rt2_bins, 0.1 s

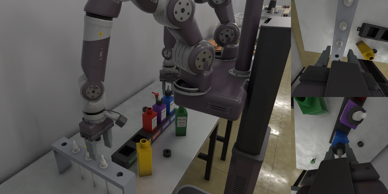R 304 -110 175, 1 0 -100, 84 55 1, 37. L 243 461 228, 0 0 -100, 0 -100 0, 56. Base. Camera -177 809 688, 50 -73 -46, -83 -55 -3

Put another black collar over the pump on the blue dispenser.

0 128 128 128 128 128 88 252 127 128 128 128 128 128 102 128 128 128
